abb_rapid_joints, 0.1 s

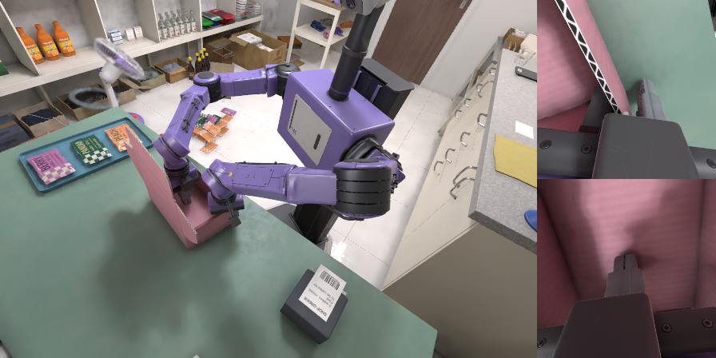R joints 82 21 95 82 -60 -104 -14, 529 -20 816, -3 13 -99, 96 30 1, 0. L joints 126 24 45 108 -33 -70 -28, 425 96 820, -15 -3 -99, -96 26 13, 29. Torso joints 635. Base. Camera 598 493 1502, -39 -54 -74, -88 46 14
T_ROB_R: MoveAbsJ [82.3,21.1,95.5,82.2,-59.6,-104.2,-14.0], vmax, fine, tool0;
T_ROB_R: g_MoveTo 0.0;
T_ROB_L: MoveAbsJ [126.4,24.2,45.2,108.5,-33.2,-70.1,-28.0], vmax, fine, tool0;
T_ROB_L: g_MoveTo 29.0;
Set_torso [635.4];
Set_base [0.0,0.0,0.0];

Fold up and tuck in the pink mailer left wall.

T_ROB_R: MoveAbsJ [81.4,20.7,95.3,81.1,-59.8,-103.7,-14.8], vmax, fine, tool0;
T_ROB_R: g_MoveTo 5.2;
T_ROB_L: MoveAbsJ [125.0,24.4,45.6,106.4,-29.9,-72.5,-29.3], vmax, fine, tool0;
T_ROB_L: g_MoveTo 44.0;
Set_torso [634.4];
Set_base [-0.1,0.0,0.0];
